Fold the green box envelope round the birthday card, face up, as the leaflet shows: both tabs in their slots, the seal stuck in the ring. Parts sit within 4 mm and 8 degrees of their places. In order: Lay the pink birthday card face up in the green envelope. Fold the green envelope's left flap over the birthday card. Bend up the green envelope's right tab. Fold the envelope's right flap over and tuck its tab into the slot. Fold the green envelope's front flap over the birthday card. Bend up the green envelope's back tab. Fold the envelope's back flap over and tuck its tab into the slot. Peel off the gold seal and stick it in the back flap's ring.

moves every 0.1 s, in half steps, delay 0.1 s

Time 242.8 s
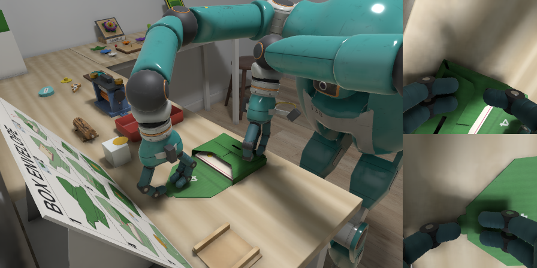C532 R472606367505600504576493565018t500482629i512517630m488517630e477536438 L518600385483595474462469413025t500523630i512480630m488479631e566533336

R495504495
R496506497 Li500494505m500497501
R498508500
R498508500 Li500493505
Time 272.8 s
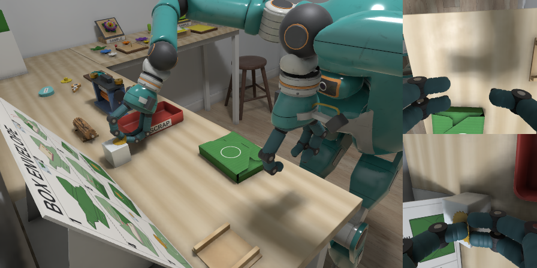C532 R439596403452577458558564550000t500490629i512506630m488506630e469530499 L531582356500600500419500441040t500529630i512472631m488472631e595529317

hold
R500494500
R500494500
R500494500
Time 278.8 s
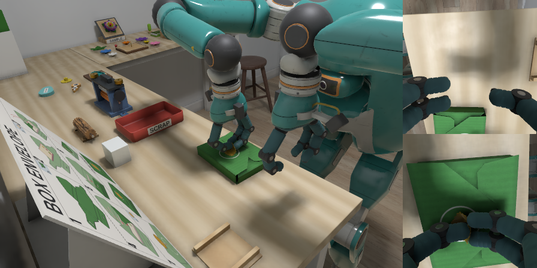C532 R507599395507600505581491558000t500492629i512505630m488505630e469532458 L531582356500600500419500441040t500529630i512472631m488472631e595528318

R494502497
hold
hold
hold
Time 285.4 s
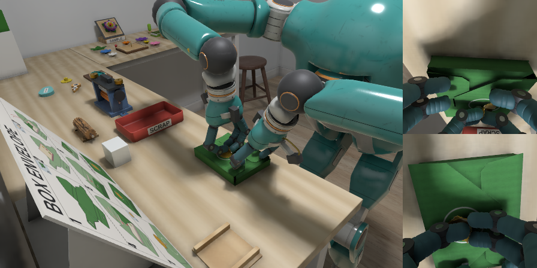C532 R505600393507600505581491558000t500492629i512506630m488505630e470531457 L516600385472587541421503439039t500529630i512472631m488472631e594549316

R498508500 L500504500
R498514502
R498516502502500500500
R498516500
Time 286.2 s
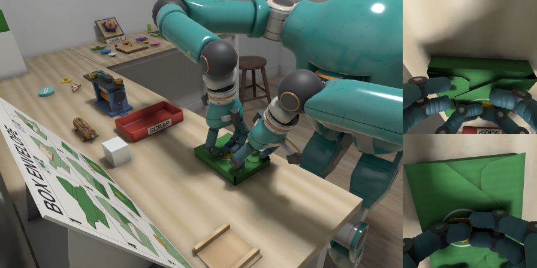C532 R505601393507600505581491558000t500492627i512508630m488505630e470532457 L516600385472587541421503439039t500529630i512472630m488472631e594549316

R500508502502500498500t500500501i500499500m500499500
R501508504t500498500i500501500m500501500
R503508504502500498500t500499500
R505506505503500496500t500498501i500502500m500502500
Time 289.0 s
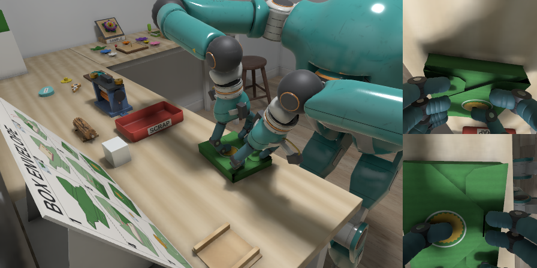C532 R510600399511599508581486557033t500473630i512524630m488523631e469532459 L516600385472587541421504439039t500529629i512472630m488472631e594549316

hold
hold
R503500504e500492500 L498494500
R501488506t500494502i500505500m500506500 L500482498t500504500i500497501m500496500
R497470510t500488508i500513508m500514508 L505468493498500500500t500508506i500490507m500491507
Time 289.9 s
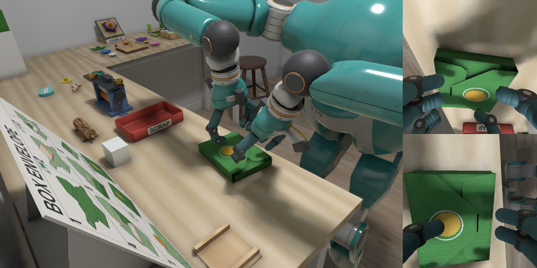C532 R508590403512599509580485558058t500462637i512537638m488537638e469526465 L519590380476591535421503439058t500538636i512463638m488463638e595540316

R488456515 L529456464476500483500i500499500
R493474509e502484512 L527462467478500485500
Re501492504 L522470475483498488500
L512484483
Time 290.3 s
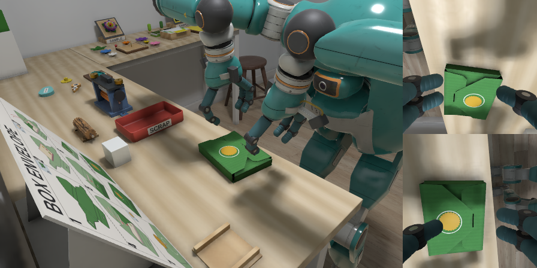C532 R506582405512599509580485558059t500461638i512537638m488537638e469523468 L525582373486597521421502439058t500538637i512463638m488463638e594533317

L503496494496500497500
hold
hold
hold
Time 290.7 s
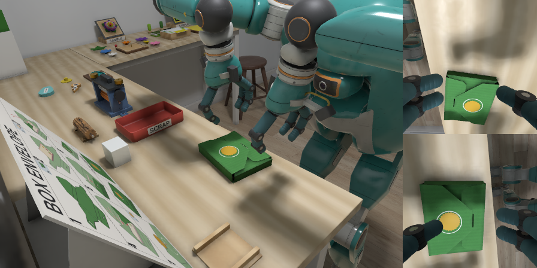C532 R506582405512599509580485558059t500461637i512537638m488537638e469523468 L527580371489598517422502438059t500538637i512462638m488463638e594531317

hold
hold
hold
hold
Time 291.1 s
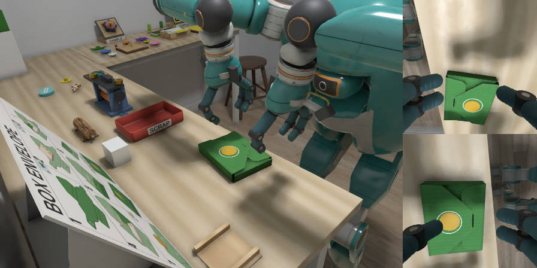C532 R506582405512599509580485558059t500461637i512537638m488537638e469523468 L527580371489598517422502438059t500538637i512462638m488463638e594531318

hold
hold
hold
hold
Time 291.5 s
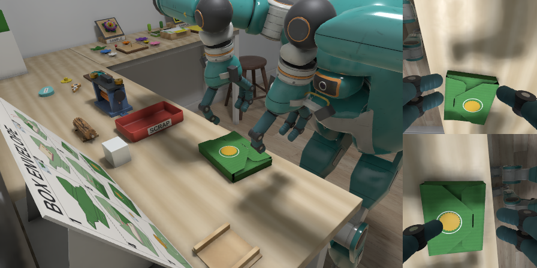C532 R506582405512599509580485558059t500461637i512537638m488537638e469523468 L527580371489598517422502438059t500538637i512462638m488463638e594531318

done
